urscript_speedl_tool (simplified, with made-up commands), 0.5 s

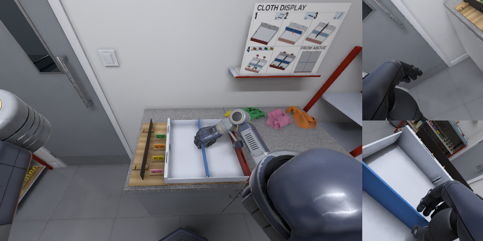R 117 576 400, -8 99 13, -99 -7 -12, 24, tips 15 27 124, 21 66 125, 5 66 125, -13 66 121, -27 67 109. L -487 382 38, 1 100 0, 11 0 -99, 96, tips 15 12 123, 21 -106 124, 4 -106 125, -13 -107 122, -28 -104 102. Base. Head -26 44. Camera 645, 0 70 71, 100 0 0

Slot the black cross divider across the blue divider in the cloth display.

right: speedl(in_tool([-0.006, 0.010, -0.043, 0.00, 0.00, 0.00]), a=5)
right: rq_move(190)
right: set_thumb([0.000, 0.000, 0.000])
right: set_index([0.000, 0.000, 0.000])
right: set_middle([0.000, 0.000, 0.000])
right: set_ring([0.000, 0.000, 0.000])
right: set_little([0.000, 0.000, 0.000])
left: speedl(in_tool([0.000, 0.000, 0.000, 0.00, 0.00, 0.00]), a=5)
left: rq_move(0)
left: set_thumb([0.000, 0.000, 0.000])
left: set_index([0.000, 0.000, 0.000])
left: set_middle([0.000, 0.000, 0.000])
left: set_ring([0.000, 0.000, 0.000])
left: set_little([0.000, 0.000, 0.000])
set_base([0.000, 0.000, 0.000])
set_head([0.00, 0.00])
